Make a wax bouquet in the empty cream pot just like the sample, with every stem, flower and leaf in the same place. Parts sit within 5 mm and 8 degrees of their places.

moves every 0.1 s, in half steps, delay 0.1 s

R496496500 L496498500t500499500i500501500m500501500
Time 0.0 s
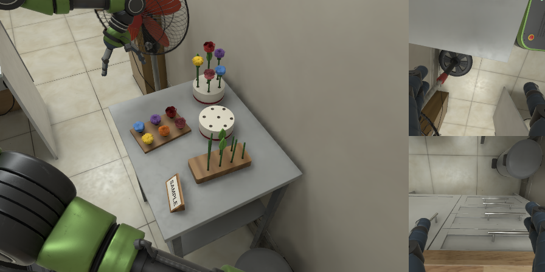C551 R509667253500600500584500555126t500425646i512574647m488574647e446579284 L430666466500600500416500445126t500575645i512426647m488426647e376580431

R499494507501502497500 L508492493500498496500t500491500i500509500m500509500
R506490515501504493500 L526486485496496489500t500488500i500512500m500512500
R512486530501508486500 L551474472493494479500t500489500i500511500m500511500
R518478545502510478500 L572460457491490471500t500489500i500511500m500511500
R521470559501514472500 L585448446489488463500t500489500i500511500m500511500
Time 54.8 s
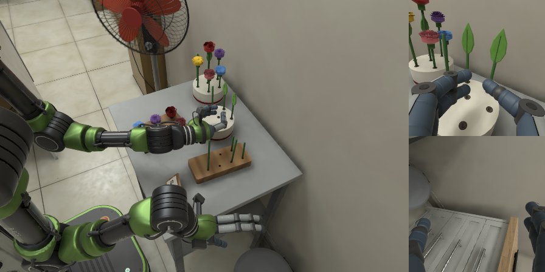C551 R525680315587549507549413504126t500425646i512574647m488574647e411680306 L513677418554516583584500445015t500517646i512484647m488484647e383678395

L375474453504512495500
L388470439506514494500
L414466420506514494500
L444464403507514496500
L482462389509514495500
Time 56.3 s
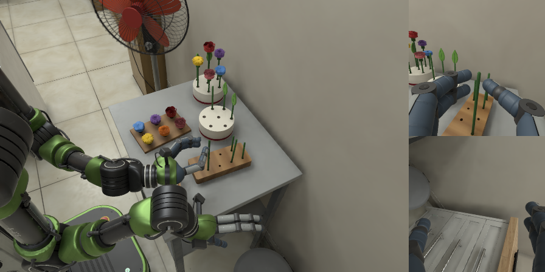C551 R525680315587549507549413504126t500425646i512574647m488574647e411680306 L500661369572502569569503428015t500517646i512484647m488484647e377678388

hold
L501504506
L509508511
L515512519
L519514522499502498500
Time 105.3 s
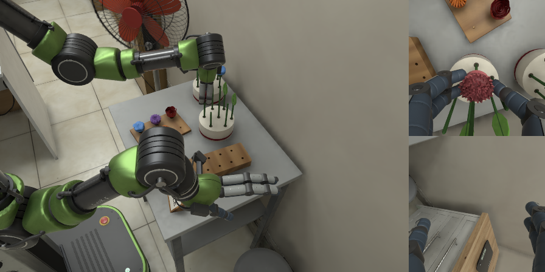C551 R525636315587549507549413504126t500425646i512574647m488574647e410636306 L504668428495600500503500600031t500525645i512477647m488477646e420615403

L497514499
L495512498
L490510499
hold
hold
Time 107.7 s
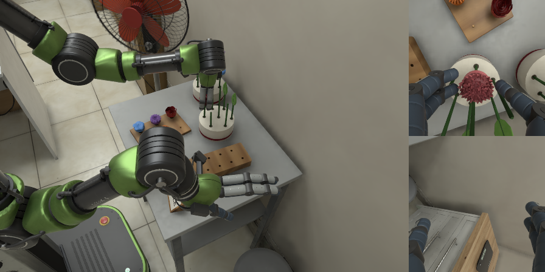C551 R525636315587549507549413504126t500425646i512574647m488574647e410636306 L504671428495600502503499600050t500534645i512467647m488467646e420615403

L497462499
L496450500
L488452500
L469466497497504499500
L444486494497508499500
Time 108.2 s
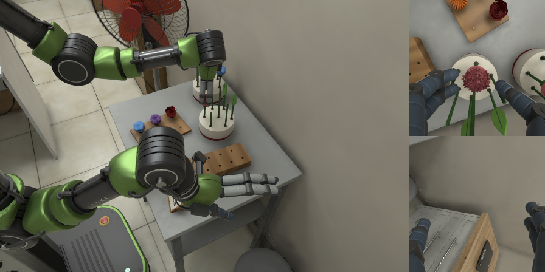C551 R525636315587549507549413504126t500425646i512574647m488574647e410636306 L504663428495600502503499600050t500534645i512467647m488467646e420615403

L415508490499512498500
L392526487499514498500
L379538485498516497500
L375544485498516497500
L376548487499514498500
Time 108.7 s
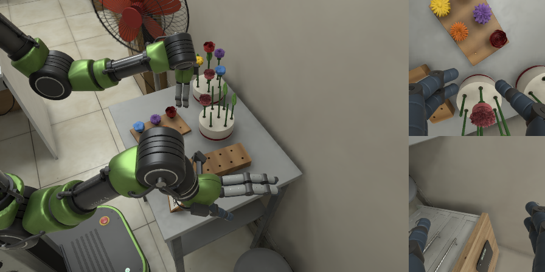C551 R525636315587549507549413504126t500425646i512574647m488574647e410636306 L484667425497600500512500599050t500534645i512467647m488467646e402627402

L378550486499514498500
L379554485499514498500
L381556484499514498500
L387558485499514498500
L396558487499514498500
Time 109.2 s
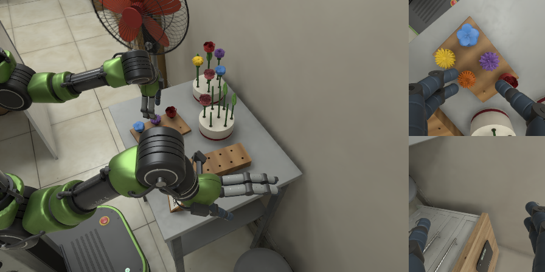C551 R525636315587549507549413504126t500425646i512574647m488574647e411636306 L456680421499600500524500597050t500534645i512467647m488467646e367636399

L421554489499510498500
L448544492499506498500
L475528496
L490514499500502500500
hold
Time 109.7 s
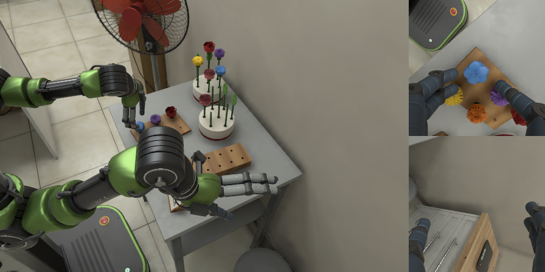C551 R525636315587549507549413504126t500425646i512574647m488574647e411636306 L446688420500600500528500596050t500534645i512467647m488467646e354637399

hold
hold
L498508501
L498518501
L498530501
L497536499
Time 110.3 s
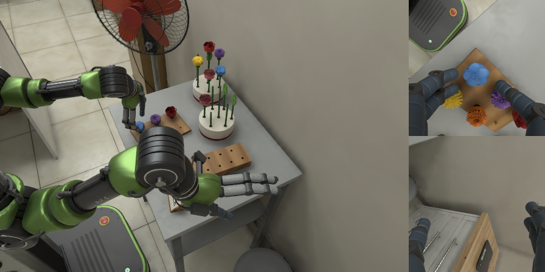C551 R525636315587549507549413504126t500425646i512574647m488574647e411636306 L446690420500600500529500596050t500534645i512467647m488467646e354637399

L497536499
L497530499
L497518499
hold
hold
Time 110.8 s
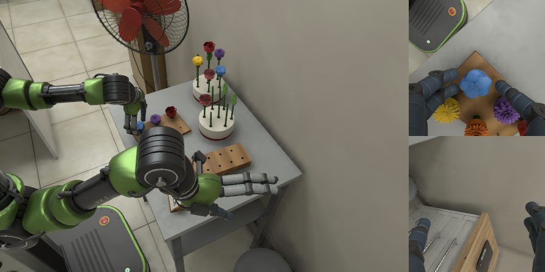C551 R525636315587549507549413504126t500425646i512574647m488574647e411636306 L445696420500600500529500596050t500534645i512467647m488467646e354637399

hold
Lt500496500i500505499m500504500
Lt500495500m500505500
Li500505500
Lt500495500i500504500m500505500
Lt500495500i500504500m500505500
Lt500495500i500505500m500505500
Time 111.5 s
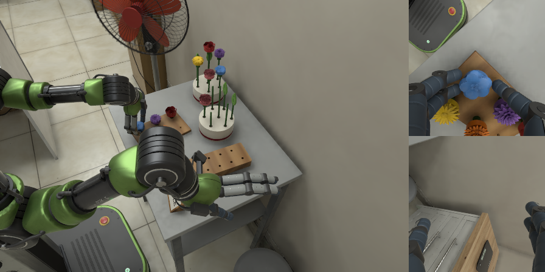C551 R525636315587549507549413504126t500425646i512574647m488574647e411636306 L445697420500600500529500596040t500529645i512472646m488472646e354637399

Lt500495500i500505500m500505500
Lt500501500i500505500m500500501
Lt500499500i500500501m500501500
Lt500496499i500502499m500503499
Lt500493498m500504498
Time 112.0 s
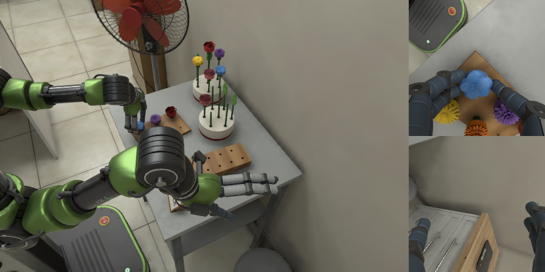C551 R525636315587549507549413504126t500425646i512574647m488574647e411636306 L445697420500600500529500596033t500526646i512476647m488475647e354637399

Lt500495499m500503499
Li500503499m500504499
hold
hold
L500482500
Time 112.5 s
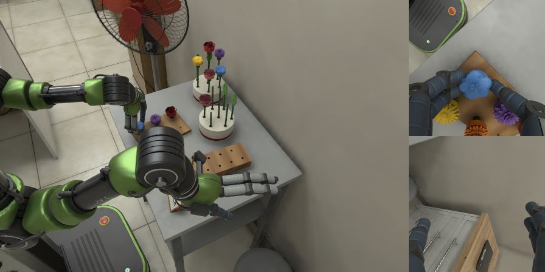C551 R525636315587549507549413504126t500425646i512574647m488574647e411636306 L445697420500600500529500596032t500525645i512476646m488476647e354637399

L500462500500502500500
L509436500500510500500t500495499
L521420497500522500500
L541412496500532500500i500504499
L561412494500540500500
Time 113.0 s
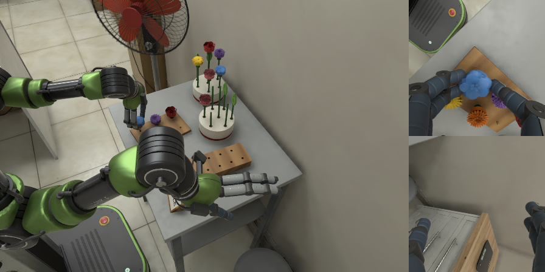C551 R525636315587549507549413504126t500425646i512574647m488574647e411636306 L447688420500600500534500594031t500524645i512476646m488476647e355637399

L582416491500544500500
L600422490500544500500m500505499
L612432488498540501500
L619442489497538499500
L624452488499536498500
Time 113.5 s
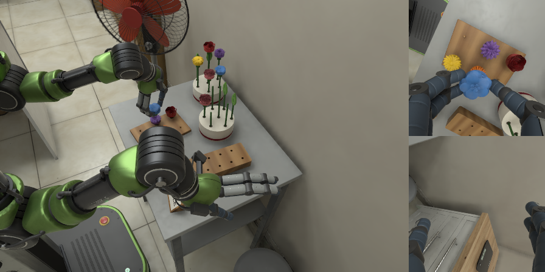C551 R525636315587549507549413504126t500425646i512574647m488574647e411636306 L465671418499600500560501580031t500524645i512476646m488476647e371636400

L627460489499534498500t500494498
L628466488499534498500
L630474487499534498500
L626482487499534498500
L617492488499530498500
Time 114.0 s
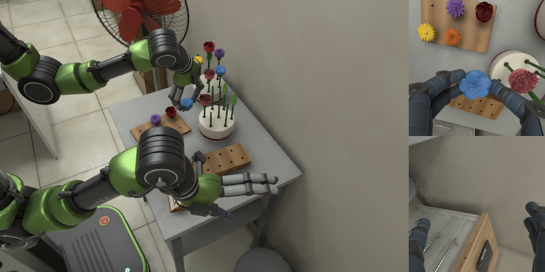C551 R525636315587549507549413504126t500425646i512574647m488574647e411636306 L493663416499600499579502561031t500524645i512476646m488476647e396629401

L589504492499522498500
L559512495499514498500
L529512498
hold
hold
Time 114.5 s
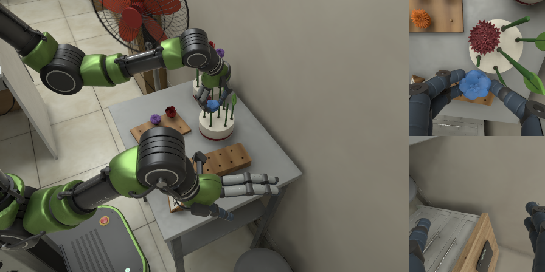C551 R525636315587549507549413504126t500425646i512574647m488574647e410636306 L511664414498600499588502548031t500524645i512476646m488476647e411621402

hold
hold
L492504507502502499500
L489508513
L486510517
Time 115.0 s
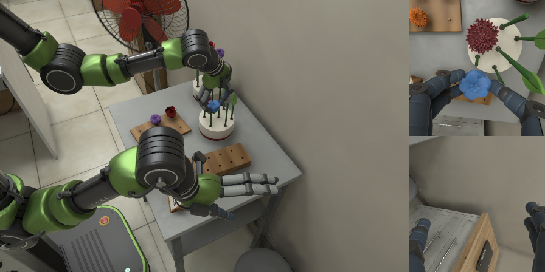C551 R525636315587549507549413504126t500425646i512574647m488574647e410636306 L511664414499600499588502548031t500524645i512476646m488476647e411621402

L488510516
L490508510
L494508506
L497510502
L498512501
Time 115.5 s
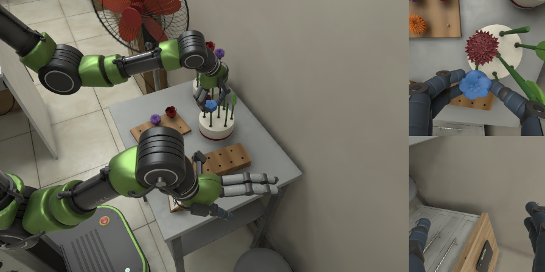C551 R525636315587549507549413504126t500425646i512574647m488574647e411636306 L510666417499600499588501547031t500524645i512476646m488476647e409623403

L498514501
L497514499
L496512500
L496510500
L500506500
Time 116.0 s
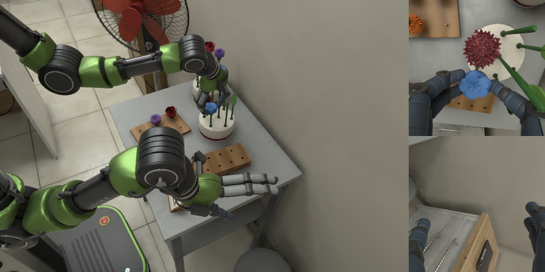C551 R525636315587549507549413504126t500425646i512574647m488574647e411636306 L510669417499600499588501547031t500524645i512476646m488476647e409623403

L505502497
hold
hold
hold
L497498499
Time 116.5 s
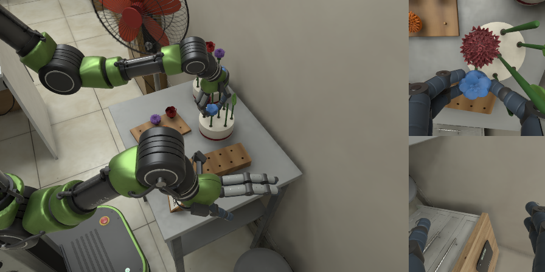C551 R525636315587549507549413504126t500425646i512574647m488574647e411636306 L510670417499600499588501547031t500524645i512476646m488476647e409622402

hold
hold
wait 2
Lt500498500i500502500m500503500
Lt500501500i500501500m500501500
Lt500502500i500498500m500499500
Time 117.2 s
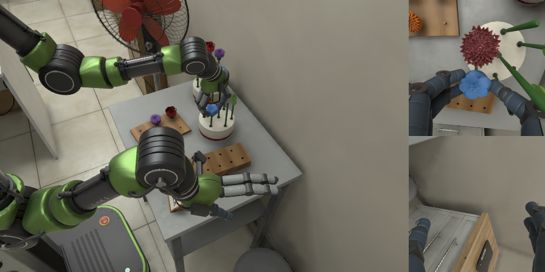C551 R525636315587549507549413504126t500425646i512574647m488574647e411636306 L510670417499600499588501547031t500524645i512476646m488475647e409622402

Lt500503500i500497500m500497500
Lt500503500i500496500m500496500
Lt500507500i500493500m500492500
Li500494500
Lt500505500
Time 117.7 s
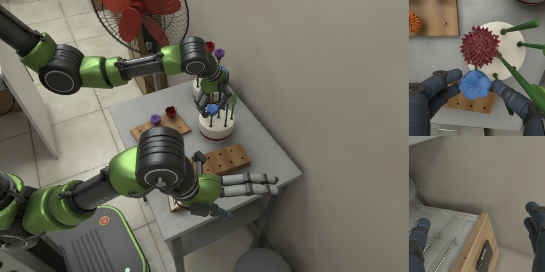C551 R525636315587549507549413504126t500425646i512574647m488574647e411636306 L510670417499600499588501547043t500530645i512471647m488470647e409622402

hold
Li500499500
Li500499500
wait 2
L498480501
L497464499
L495448498
L490450494501496502500
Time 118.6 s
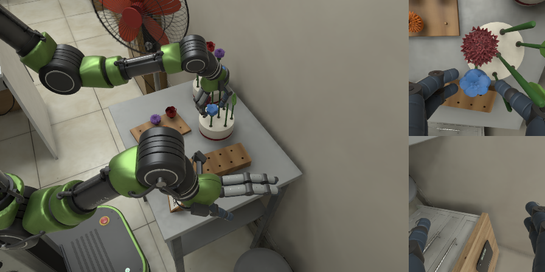C551 R525636315587549507549413504126t500425646i512574647m488574647e411636306 L511668417499600500588501547050t500533645i512467647m488467647e410622402

L472458483500488500500
L450474468500478500500
L421494457500468500500
L401512450500462500500
L387528453500460500500
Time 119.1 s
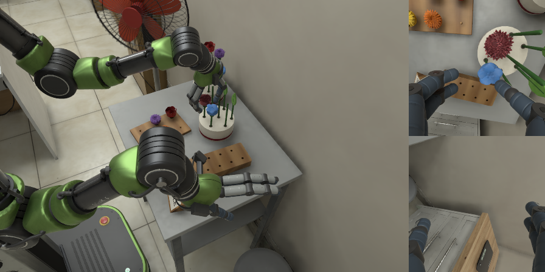C551 R525636315587549507549413504126t500425646i512574647m488574647e410636306 L504661412499600499583501556050t500534645i512467647m488467647e405625400

L380540461501460502500
L378550474501462502500
L380556482501462502500
L382562494500462500500
L386568501500462500500
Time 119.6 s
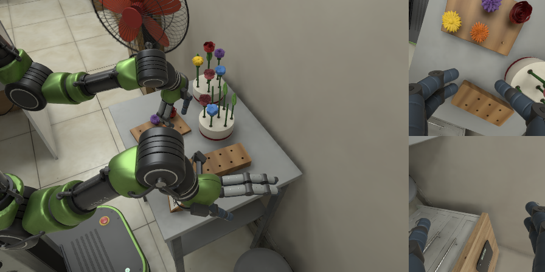C551 R525636315587549507549413504126t500425646i512574647m488574647e411636306 L479669404499600500563501578050t500534645i512467647m488467647e384633397

L391572510500462500500
L402574513501464502500
L427566513501474502500
L454552512503484501500
L476532506500492500500
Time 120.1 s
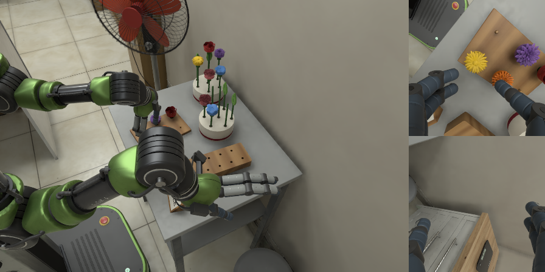C551 R525636315587549507549413504126t500425646i512574647m488574647e411636306 L457684406499600500540500592050t500534645i512467647m488467647e365637398

hold
hold
hold
hold
L499508498
L500520500
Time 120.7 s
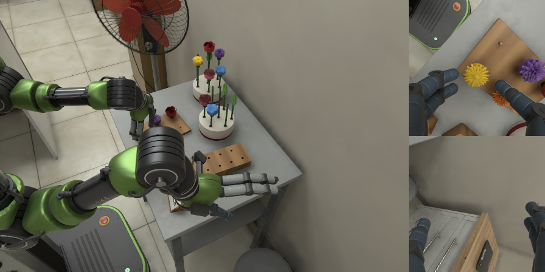C551 R525636315587549507549413504126t500425646i512574647m488574647e411636306 L455688406499600500537500593050t500534645i512467647m488467647e362637399

L500530500
L500536500
L499534498502500499500
L497530499
L497518499
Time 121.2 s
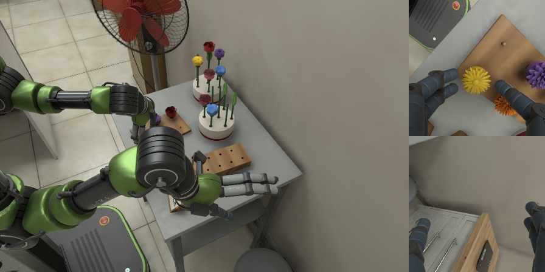C551 R525636315587549507549413504126t500425646i512574647m488574647e411636306 L455694406499600500537500593050t500534645i512467647m488467647e363637399

hold
hold
hold
Lt500496500i500504500m500505499
Lt500495500i500505500
Li500505500m500505500
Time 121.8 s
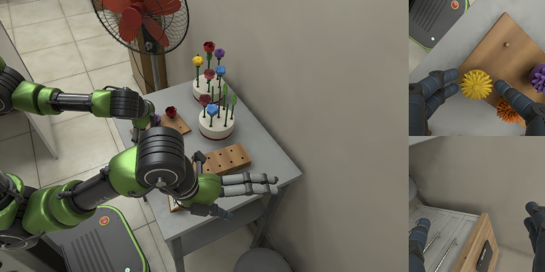C551 R525636315587549507549413504126t500425646i512574647m488574647e411636306 L455697406500600501537500593046t500532645i512469647m488469647e363637399

Lt500495500i500505500m500505500
Lt500495500i500505500m500504500
Lt500495500i500505500m500505500
Lt500495500i500505500m500505500
Lt500499500i500501500m500500501
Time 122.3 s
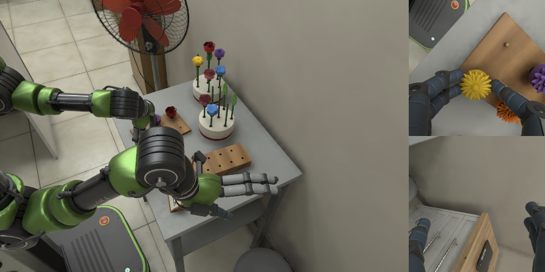C551 R525636315587549507549413504126t500425646i512574647m488574647e411636306 L455697406500600501537500593033t500525646i512475647m488475647e363637399

Lt500497499i500502499m500502499
Lt500495498i500504498m500504498
Li500504499
Lt500494499i500505499m500504499
hold
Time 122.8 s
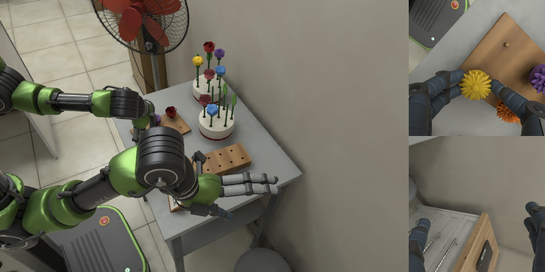C551 R525636315587549507549413504126t500425646i512574647m488574647e411636306 L455697406500600501537500593032t500524645i512476646m488475646e363637399

hold
L500482500
L501460502499502498500
L513432507500506500500
L526412513501510502500
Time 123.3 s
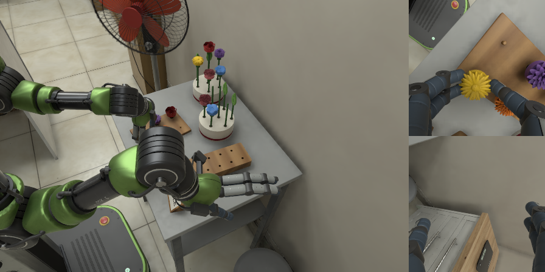C551 R525636315587549507549413504126t500425646i512574647m488574647e411636306 L455693407500600500537500593032t500524645i512476646m488475646e363637399

L550402525501514502500
L568402536500514504500
L582410544500514504500
L591416548502514503500
L597426551501512502500
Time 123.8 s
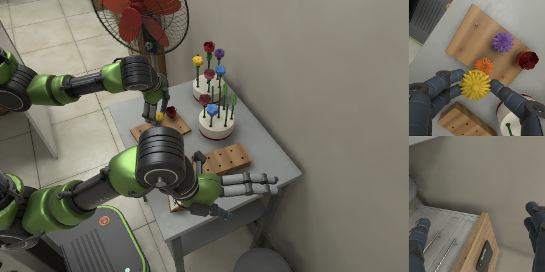C551 R525636315587549507549413504126t500425646i512574647m488574647e411636306 L470672414497600501547501588032t500524645i512476646m488475646e379635399

L601432554501512502500
L604438555501510502500
L606442555501510502500
L607446557503510501500
L607452557502512499500
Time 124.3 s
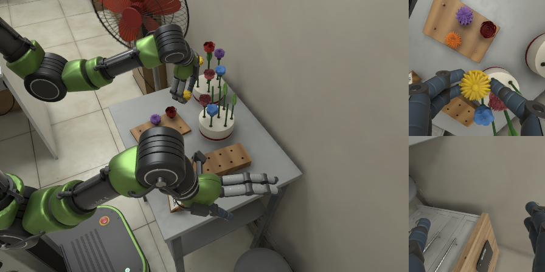C551 R525636315587549507549413504126t500425646i512574647m488574647e411636306 L490660425495600501553501585032t500524645i512476646m488475646e398629402

L604460556502512499500
L598468553500510500500
L575482541
L550496527500504500500
L524504514
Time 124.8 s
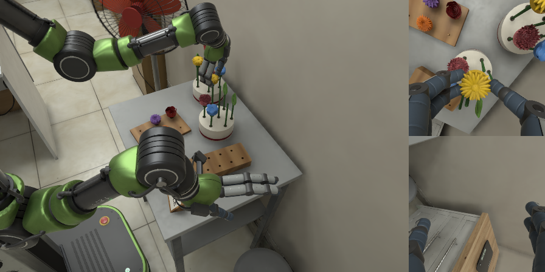C551 R525636315587549507549413504126t500425646i512574647m488574647e410636306 L511653436494600502559502581032t500524645i512476646m488475646e419615407

hold
hold
hold
hold
hold
L491502505
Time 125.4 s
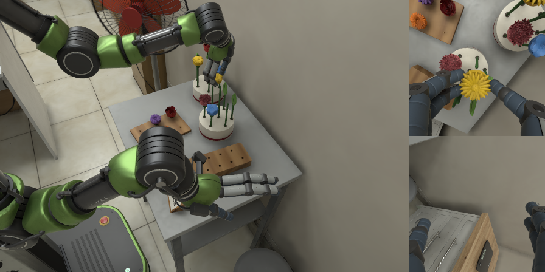C551 R525636315587549507549413504126t500425646i512574647m488574647e410636306 L513654437495600502560501580032t500524645i512476646m488475646e422613408

L486506508502500499500
L483510510
L484510509
L488510507
L493510504
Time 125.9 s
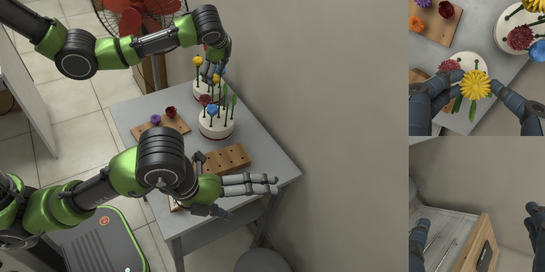C551 R525636315587549507549413504126t500425646i512574647m488574647e410636306 L511656438495600503560500580032t500524645i512476646m488475646e419615409

L497510502
L498510501
L498512501
L498514501
L496514500
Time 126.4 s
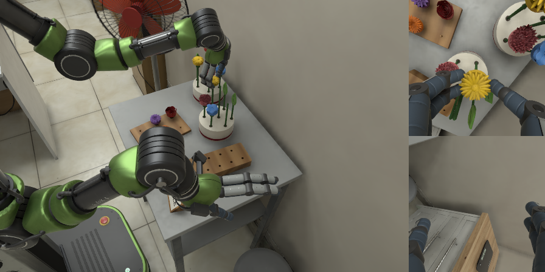C551 R525636315587549507549413504126t500425646i512574647m488574647e410636306 L511659439495600503560501580032t500524645i512476646m488475646e419615409

L497510499
L501504497
L507500496
hold
hold
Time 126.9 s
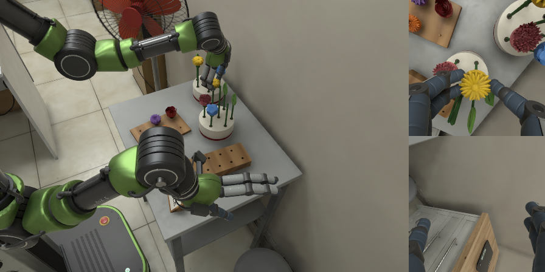C551 R525636315587549507549413504126t500425646i512574647m488574647e410636306 L512660438495600503560501580031t500524645i512476646m488475646e419615408

hold
L497498499
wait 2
Lt500497500i500502500m500502500
Lt500501500i500501500m500501500
Lt500502500i500499500m500499500
Lt500503500i500497500m500497500
Lt500503500i500496500m500496500
Lt500508500i500493500m500492500
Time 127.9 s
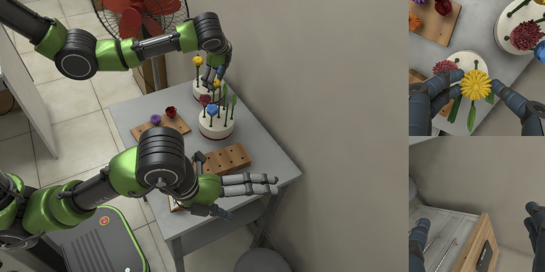C551 R525636315587549507549413504126t500425646i512574647m488574647e410636306 L512660438495600503560501580035t500526646i512475647m488474647e419615408

Li500494500m500495500
Lm500496500
hold
hold
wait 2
L497482499
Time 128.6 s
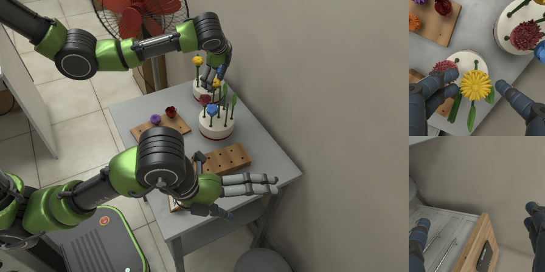C551 R525636315587549507549413504126t500425646i512574647m488574647e410636306 L512660438495600503560501580050t500534646i512467647m488467647e419615408

L497464499
L496450500
L488450500500498500500
L466464496499494498500
L441484492499488498500
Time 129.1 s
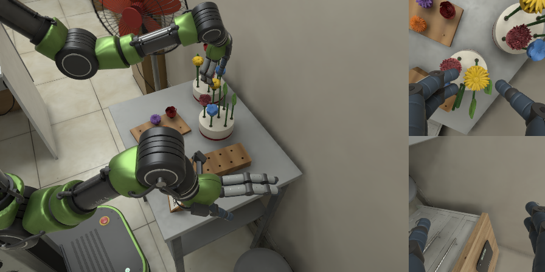C551 R525636315587549507549413504126t500425646i512574647m488574647e410636306 L511652438495600503559500581050t500534646i512467647m488467647e419615408

L413512487499484498500
L393534484499480498500
L385552482498480497500
L383562483498480497500
L387570482499482498500
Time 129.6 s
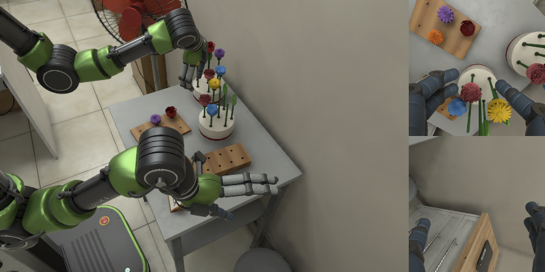C551 R525636315587549507549413504126t500425646i512574647m488574647e410636306 L492658435497600502549500587050t500534646i512467647m488467647e405625406

L390576483499482498500
L395582483499482498500
L397584484499482498500
L404588484499482498500
L415586488499482498500
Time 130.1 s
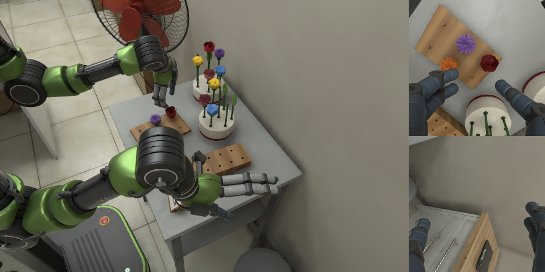C551 R525636315587549507549413504126t500425646i512574647m488574647e411636306 L468677431499600501535500594050t500534646i512467647m488467647e377635401

L438576491499486498500
L459558493
L479536496
L490516499500498500500
hold
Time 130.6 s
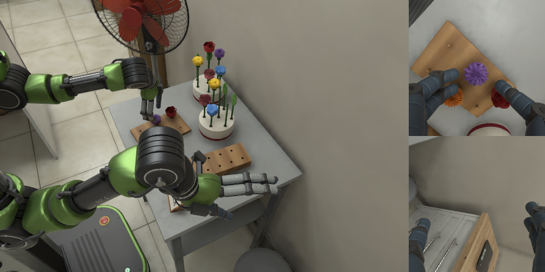C551 R525636315587549507549413504126t500425646i512574647m488574647e411636306 L459688429500600500529500596050t500534646i512467647m488467647e368636400

hold
hold
L500508500
L500518500
L500530500
L500536500
